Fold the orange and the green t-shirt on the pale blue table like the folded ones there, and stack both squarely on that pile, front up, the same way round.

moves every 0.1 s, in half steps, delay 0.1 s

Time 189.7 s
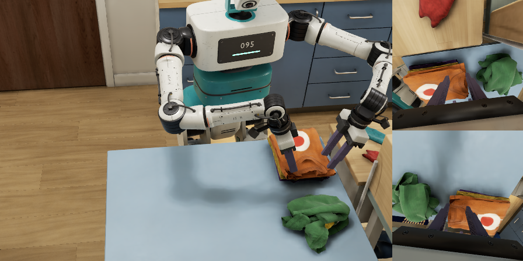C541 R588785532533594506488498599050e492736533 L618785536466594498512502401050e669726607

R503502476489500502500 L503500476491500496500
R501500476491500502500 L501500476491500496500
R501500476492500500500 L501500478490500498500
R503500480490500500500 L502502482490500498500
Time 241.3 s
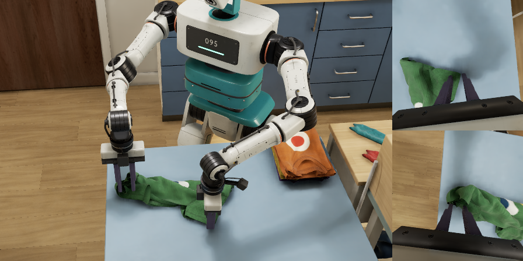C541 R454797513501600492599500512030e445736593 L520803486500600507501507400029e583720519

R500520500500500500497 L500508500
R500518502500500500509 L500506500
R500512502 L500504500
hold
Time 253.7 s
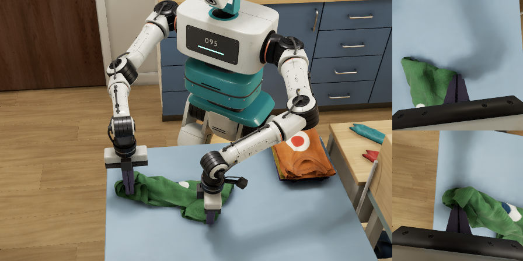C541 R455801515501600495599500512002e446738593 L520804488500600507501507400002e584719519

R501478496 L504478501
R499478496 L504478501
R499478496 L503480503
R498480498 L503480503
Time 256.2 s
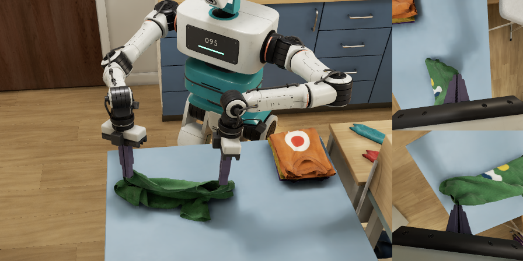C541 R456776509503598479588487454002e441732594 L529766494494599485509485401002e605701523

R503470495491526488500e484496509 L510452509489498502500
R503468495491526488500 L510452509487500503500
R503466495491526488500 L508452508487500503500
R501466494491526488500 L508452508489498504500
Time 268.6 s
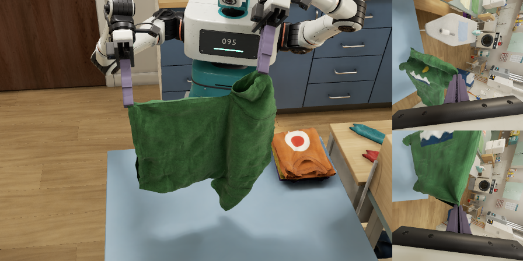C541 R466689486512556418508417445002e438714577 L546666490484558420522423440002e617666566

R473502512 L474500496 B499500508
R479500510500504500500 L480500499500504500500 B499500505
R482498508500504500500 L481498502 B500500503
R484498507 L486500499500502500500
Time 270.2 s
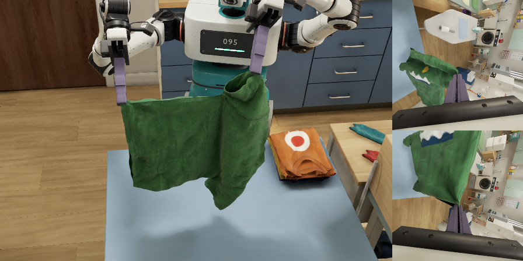C541 R461689487510556418506417444002e436715578 L542666489482558420520423440002e614666568

R500496471494502501500 L507504471496500501500
R502496464492502500500 L508508465496500501500
R502498464493502503500 L508506467494500501500
R500496465493502503500 L506504466494500501500
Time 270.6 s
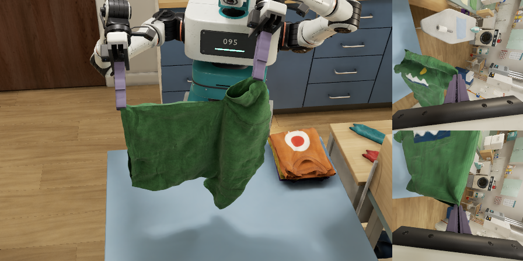C541 R462688481509553416507415447002e437715576 L543667484482556419521421442002e614667566

R502494466491500502500 L506504466494500501500
R500496465491500502500 L508506467494498501500
R500498465492502500500 L508506467
R502496466492502500500 L508504467496500501500
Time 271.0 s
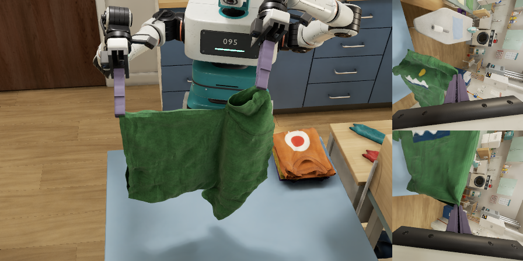C541 R462688474508549413508413452002e440715575 L545669476482552416521419445002e614670564

R502496466493502503500 L505506468494500501500
R499496467493502503500 L508506467494500501500
R501496467491502502500 L508504467494500501500
R502496466 L508506467e499504496
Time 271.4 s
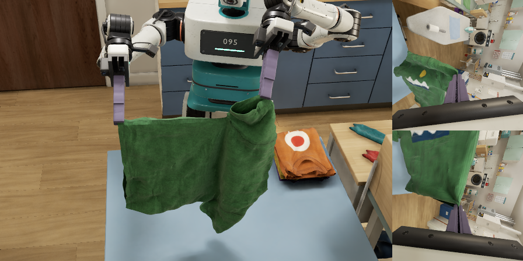C541 R462687466506544410508410456002e443714573 L546670469482549415521417448002e614672562

R500496465494502501500 L508506467496498501500
R502494466491502502500 L507502469494500501500
R502496466491502502500 L507506469494500501500
R502496466491500502500 L508506467494500501500
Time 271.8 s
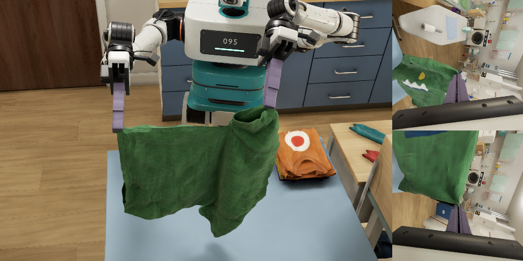C541 R462686458504540408509408461002e447713571 L548671462482546413522416451002e613674561

R502496466491500502500 L506506466494498501500
R499496467494502501500 L505504468
R499496469494502501500 L505504470496500501500
R500496482 L504502481
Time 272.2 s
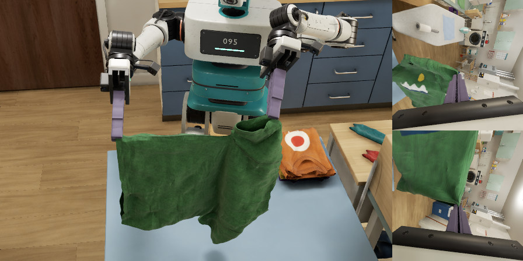C541 R463685451503535406509407465002e451712569 L549672454483543411522414454002e612676559

hold
hold
hold
hold
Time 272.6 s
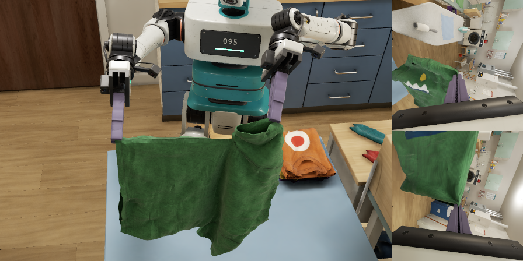C541 R463685449503534406510406467002e452711569 L550673453482542411523414455002e612678558

hold
hold
hold
hold
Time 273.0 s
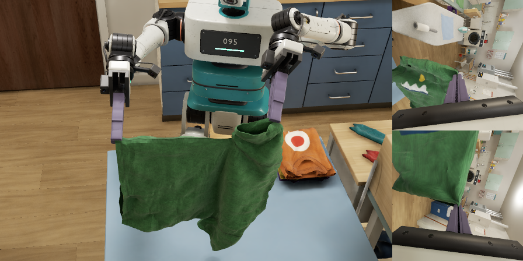C541 R463685449503534406510406467002e452711569 L550673453482542411523414455002e612677558

hold
hold
hold
hold
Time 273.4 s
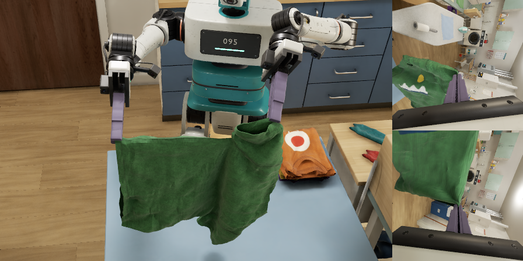C541 R463685449503534406510406466002e452711569 L550673453482542411523414455002e612677558

hold
hold
hold
R500500498
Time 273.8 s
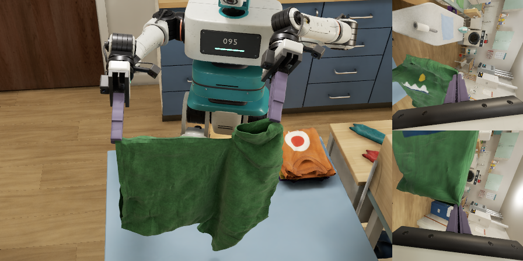C541 R463685449503534406510406466002e452711569 L550673453482542411523414455002e612677558

hold
hold
hold
hold
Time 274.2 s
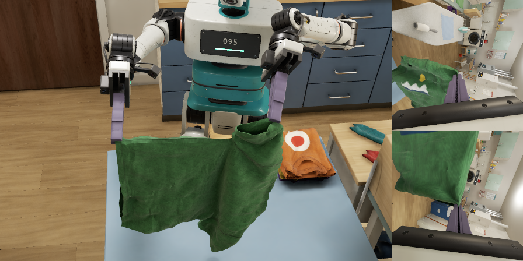C541 R463685449503534406510406466002e452711569 L550673453482542411523414455002e612677558

hold
hold
hold
hold
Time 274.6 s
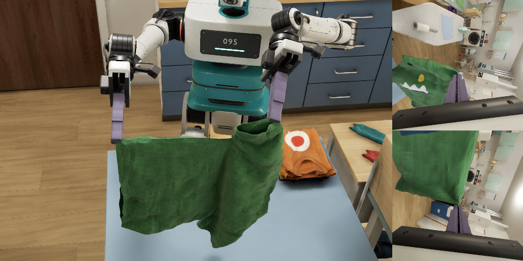C541 R463685449503534406510406467002e452711569 L550673453482542411523414455002e612677558

hold
hold
hold
hold
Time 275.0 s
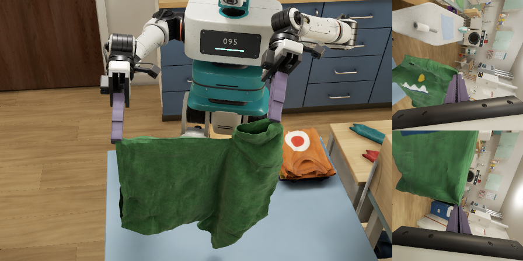C541 R463685449503534406510406467002e452711569 L550673453482542411523414455002e612677558

hold
hold
hold
hold
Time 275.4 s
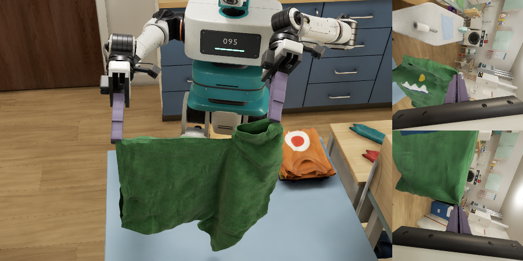C541 R463685449503534406510406466002e452711569 L550673453482542411523414455002e612677558

hold
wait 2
R500516502502500500500 L502516502502500498500
R499534504504500501500 L501532506504500499500
R499544506506500501500 L500538508506500499500
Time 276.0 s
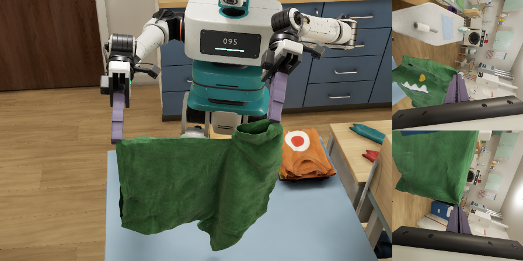C541 R463686449503535406510406466002e452712569 L550674453482543411522414454002e612678558

R500542508506500501500e485518503 L497538512506500499500
R500540510506502499500 L499538514506500499500
R500542510506500499500 L498538516508500500500e512502503
R499544512508500500500 L498538518511500498500
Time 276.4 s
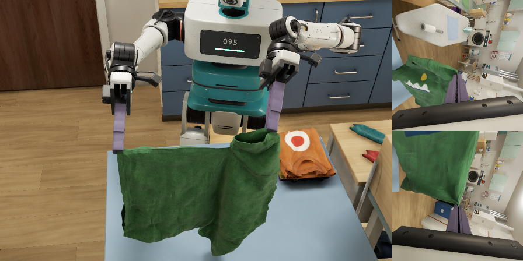C541 R463696451502539408510408462002e449717570 L549682455483546413522416451002e615680557

R499542514512500501500 L497536522511500496500
R498542518515500499500 L498538528513500497500
R499542522513500499500 L499538531513500499500
R497544524512500501500 L496538534513500497500
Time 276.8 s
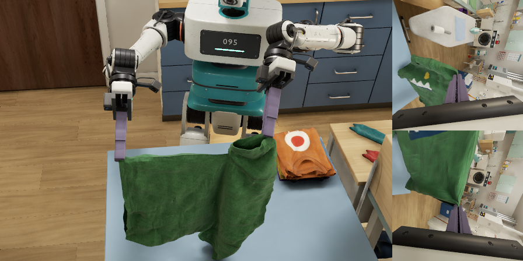C541 R463705454502546411510412454002e447721571 L549691460483554417521420444002e617681557

R496544526512498501500 L493538537513500497500
R496544528515498499500 L495538538513500497500
R498542528515500499500 L497540538513500497500
R500542529513500499500 L497540538513500499500
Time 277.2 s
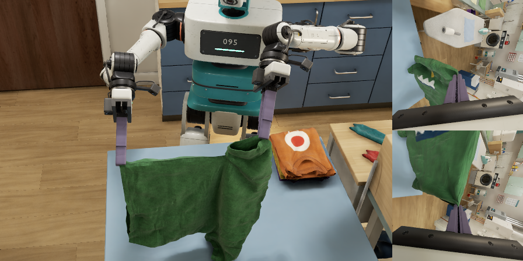C541 R462715460503554416510416446002e444726573 L548699468484561423519425437002e619682557

R497542530513500499500 L495538538513500499500e507498504
R495542532516500500500 L496536536513500497500
R497540532518500500500e488500508 L496534536513500495500
R499540533518500502500 L496538536515500495500
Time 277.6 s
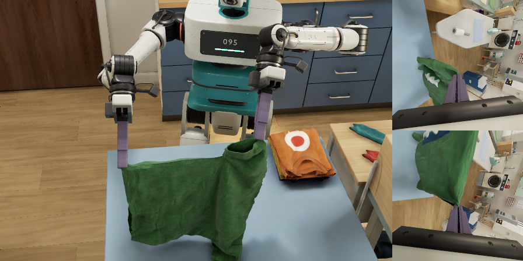C541 R461724466503563422510422438002e442730574 L547708477485568429518431430002e621682558

R497540532516500502500 L495538538515500497500
R496542534516500500500 L495536538513500497500
R496540536518500500500 L496534536513500495500
R497538538518500500500 L496534536515500495500
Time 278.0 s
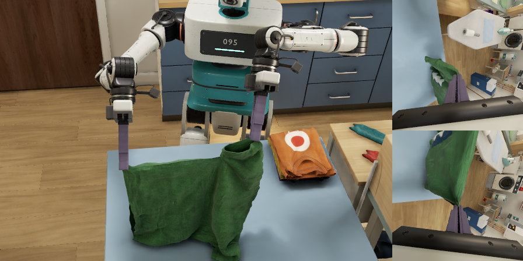C541 R461733474503572430510431429002e439731576 L546716485487576436516438423002e621683557

R497540538518500500500 L495536538515500497500
R497540538518500500500 L495536538513500497500
R497538540516500500500 L495534538513500495500
R495538542516500500500 L495534540515500495500
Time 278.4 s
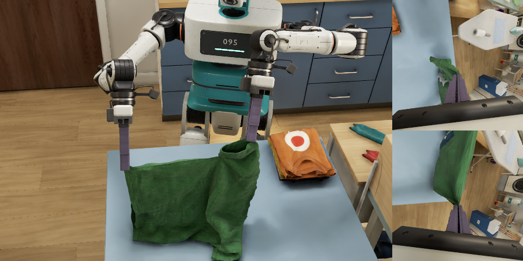C541 R460742482502581441511441420002e438733578 L545724493489582444515446417002e620684556

R495536540516500500500 L495532538513498497500e494498499
R499522524510500500500 L499520522509498498500
R500508510
R500500502502500500500
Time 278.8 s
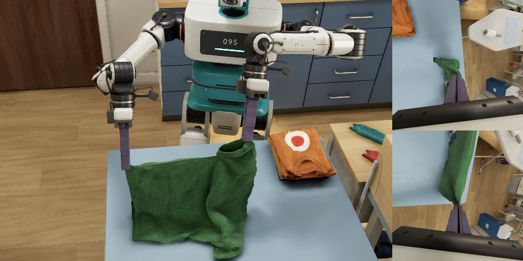C541 R459749490502586449511449415002e436736580 L544730500492587452514453413002e619684556

hold
hold
hold
hold
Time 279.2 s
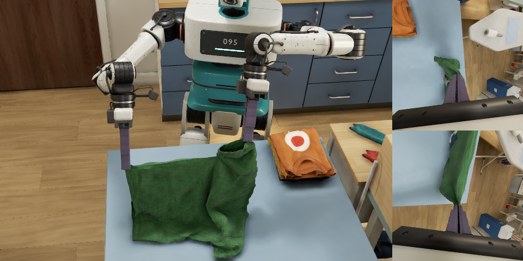C541 R459749490502586450511450414002e436736580 L544730500492587452514453413002e619684556

hold
hold
hold
hold
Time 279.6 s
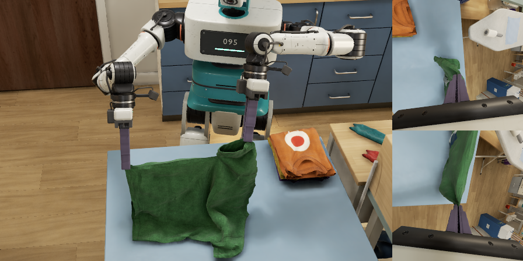C541 R459749490502586450511450414002e436736580 L544730500492587452514453413002e619684556

hold
hold
hold
hold
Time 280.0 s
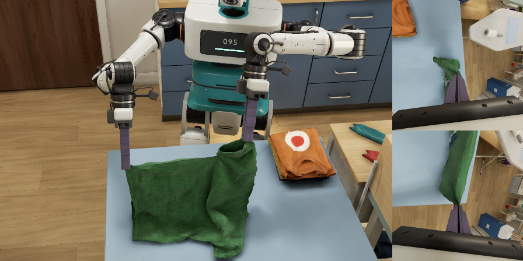C541 R459749490502586450511450414002e436736580 L544730500492587452514453413002e619684556

hold
hold
hold
hold
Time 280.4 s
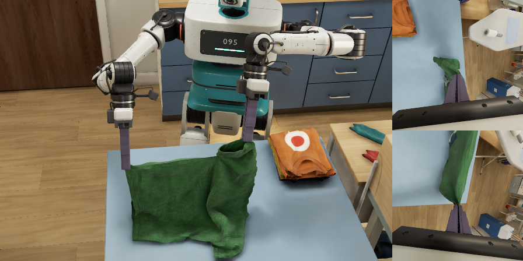C541 R459749490502586450511450414002e436736580 L544730500492587452514453413002e619684556

R499516514506500499500 L498518518504500499500
R497532530510500500500 L496536536511500496500
R494538534512500501500 L496542542513500497500
R494536534513498499500 L496540542513500497500
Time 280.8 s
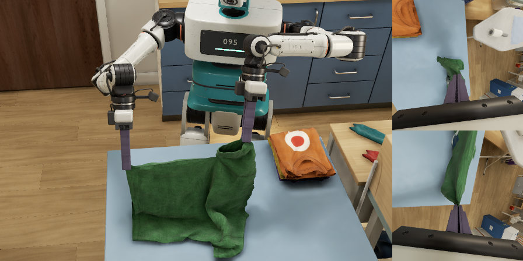C541 R459753494502589454511454412002e435738581 L543735505493590456514457411002e619685555

R496534534513498499500 L499540541513500497500
R494534536512500501500e486508515 L496540542515500497500
R494534534512500501500e479500518 L496540542515500497500
R496534534513500499500e477496519 L496540542513500495500
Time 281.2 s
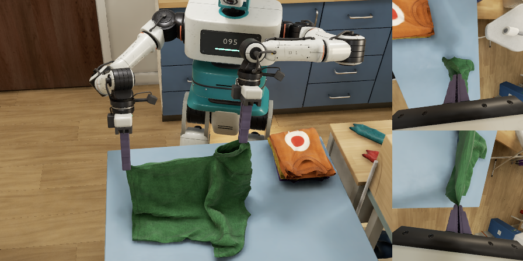C541 R457761502502592462511462408002e432741584 L543744514495594465513466407002e619688554

R497532532513500499500e484502517 L496538542513500495500
R495532532513500499500e484500517 L497538540513500497500
R496532534512500501500e481496518 L499540541513500497500
R496530534510500500500e483502519 L499538541513500497500
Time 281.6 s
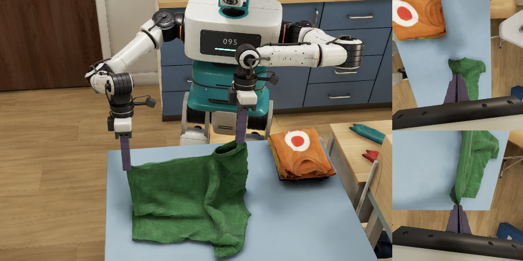C541 R456768509503595470511470405002e428741588 L542753523498597475512475404002e617690553

R494532534508500500500e485510521 L496536542511500498500
R495532532 L495536542508500500500
R497530532504500499500 L495536542506500499500
R497528532 L496536542506500499500e495506497
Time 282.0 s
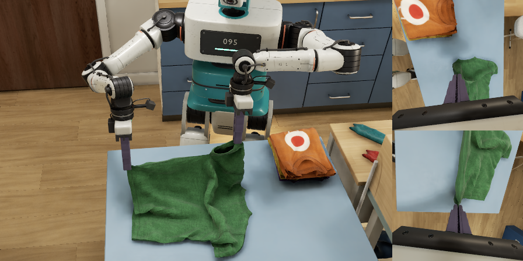C541 R455775516503597475511474404002e424742593 L541761532499598481512482402002e617693551

R495528532502500500500 L497536540506500499500
R495528532504500501500 L497536540506500499500
R495528532 L496536542506500499500
R495528532 L497534540506500499500
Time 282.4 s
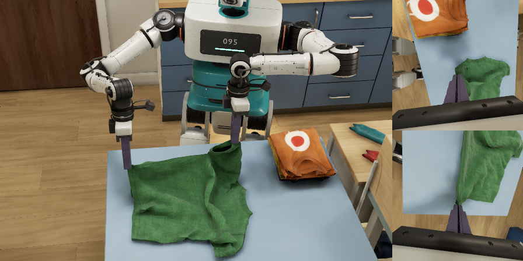C541 R454781523503597477511477403002e421745599 L540769542500599485512486402002e615696550

R497528532502500500500 L497534540506500499500
R497528532504500501500 L496534542506500499500
R497526530 L496536542507500497500
R496524528504500499500 L495532538
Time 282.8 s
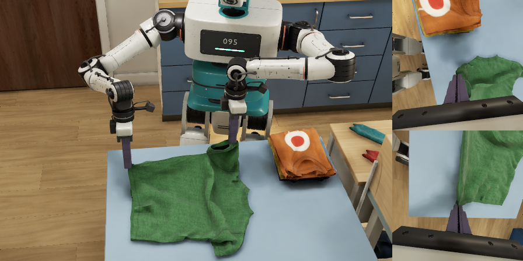C541 R453788530502598478511478403002e418748606 L539777551500599490512490401002e613699549

R496514518 L497518524
R499504506 L500506508502500500500
hold
hold
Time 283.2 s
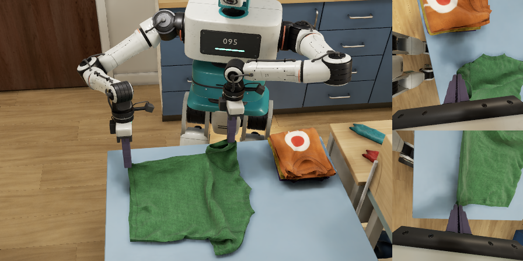C541 R453790533503598480511479403002e416748609 L539780555501600491512491401002e611701548

hold
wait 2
R497510512 L496518518504500501500
R497522524 L494536534508500500500e487516495
R496526528502500500500 L493542539510500500500e485522494
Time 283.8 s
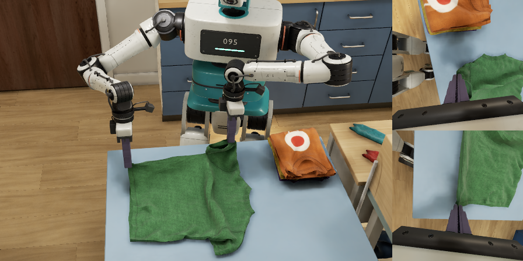C541 R453791534503598480511480403002e416748610 L538782556500600493512493401002e611702548

R496522526504500501500 L493538539512500503500e491522496
R497520524 L493536537512500503500e491522496
R495518523504500501500 L494532536510500500500e493526494
R496516519 L492526535510500500500e489526495
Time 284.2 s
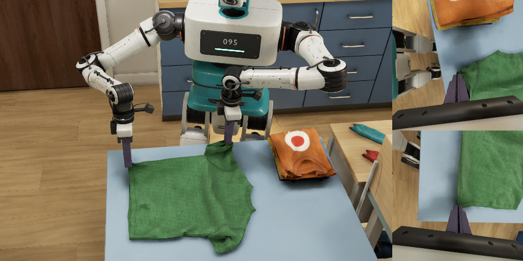C541 R452796540502598481511481402002e414749616 L537790565500600501512501401002e608707547

R496514516 L492524533510500502500e495520497
R497512512502500500500 L493520529508500502500
R497510512 L493518529506500501500
R497510512 L494516527504500499500
